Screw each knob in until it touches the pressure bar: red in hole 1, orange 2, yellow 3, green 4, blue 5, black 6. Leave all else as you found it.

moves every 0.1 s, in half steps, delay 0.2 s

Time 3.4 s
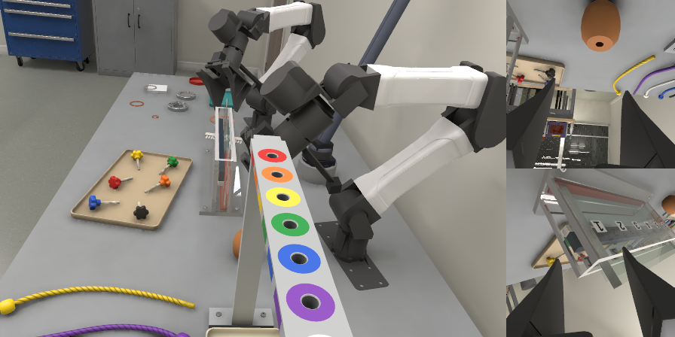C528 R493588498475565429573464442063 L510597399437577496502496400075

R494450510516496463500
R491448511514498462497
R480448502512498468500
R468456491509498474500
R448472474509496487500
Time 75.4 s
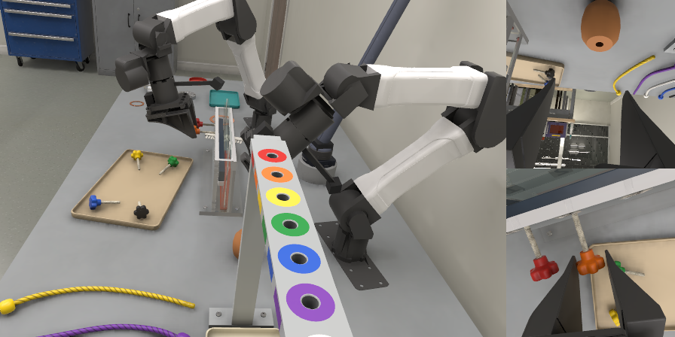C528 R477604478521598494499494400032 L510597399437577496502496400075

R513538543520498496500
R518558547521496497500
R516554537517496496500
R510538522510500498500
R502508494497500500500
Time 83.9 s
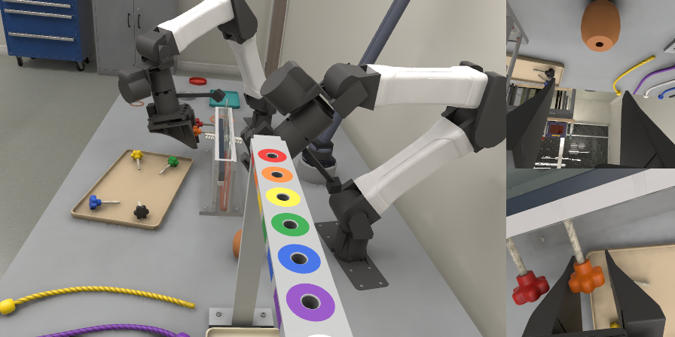C528 R478611478520598493499493400032 L510597399437577496502496400075

R499448483489500501500
R506478508503498500500
R511504530514498499500
R512532542520498498500
R516554546521496497500
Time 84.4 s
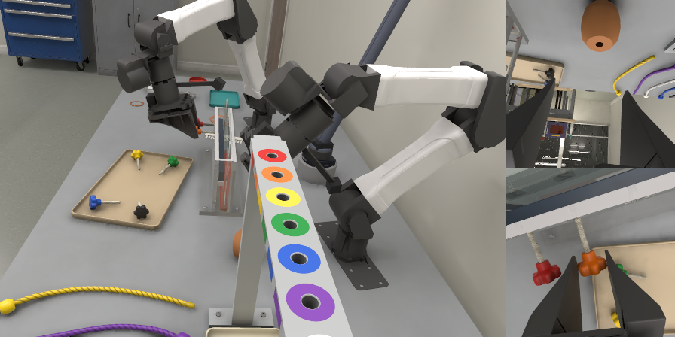C528 R478605479522597495499495400032 L510597399437577496502496400075

R514556536518496497500
R510538519511498499500
R500512494499500502500
R489488470486502504500
R489460457480502504500
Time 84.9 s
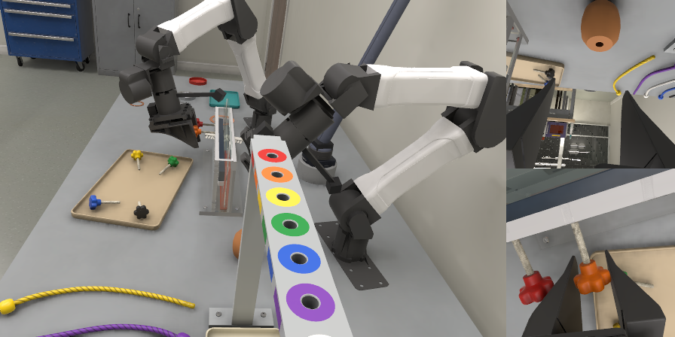C528 R479612479521598495499495400032 L510597399437577496502496400075

R492438457480502504500
R493434465482502503500
R498448480489500501500
R506474505501500498500
R511504530515498497500
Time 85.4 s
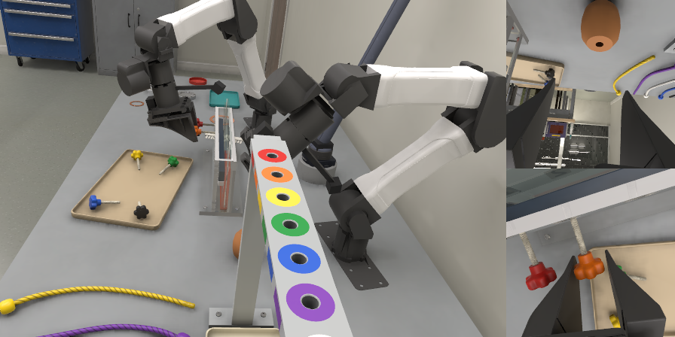C528 R478606478521598493499494400032 L510597399437577496502496400075

R512534542520498498500
R515556550521496497500
R514558539518496497500
R510540522511498499500
R500508497499500502500
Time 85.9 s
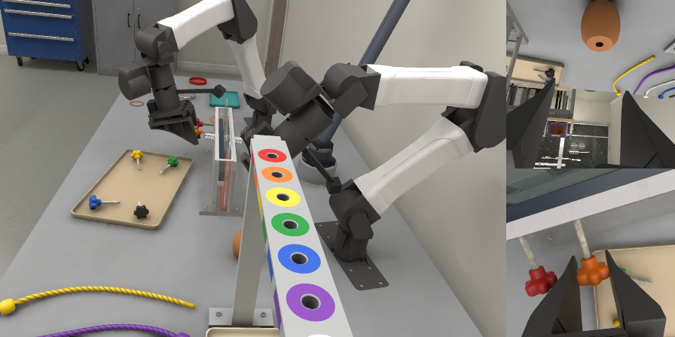C528 R478611480521598496500496400032 L510597399437577496502496400075

R493482471488502505500
R491454458480502504500
R491430458479502503500
R494430466483502504500
R500444479489500504500
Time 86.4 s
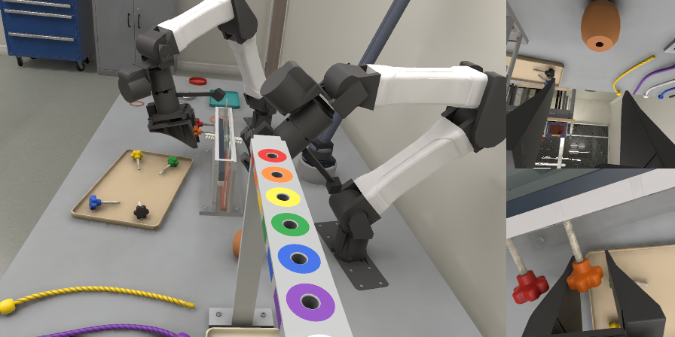C528 R478611477520598492499492400032 L510597399437577496502496400075

R506476505502498501500
R512506532515498497500
R515532541520496498500
R516554543520496498500
R513556537515498497500
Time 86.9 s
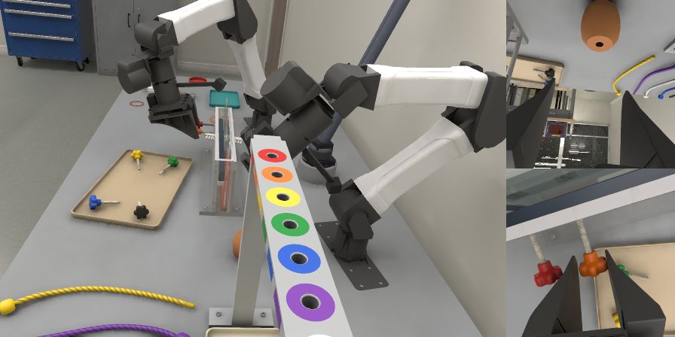C528 R478606479522598496499496400032 L510597399437577496502496400075

R510538522510500498500
R499506492496500502500
R489482470486502504500
R487454457480502504500
R488430456479502503500
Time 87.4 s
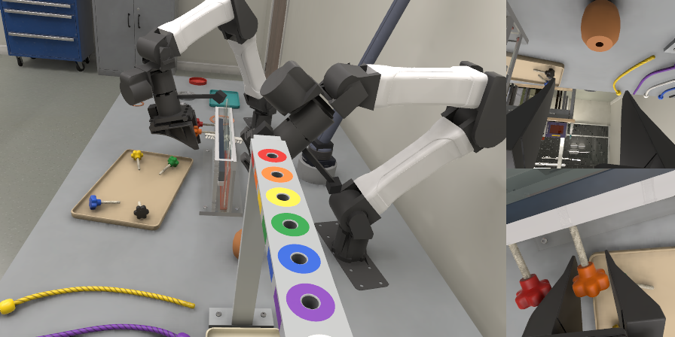C528 R479612478520598494499494400032 L510597399437577496502496400075

R491430464482502503500
R495446475485502503500
R496462473485502503500
hold
hold
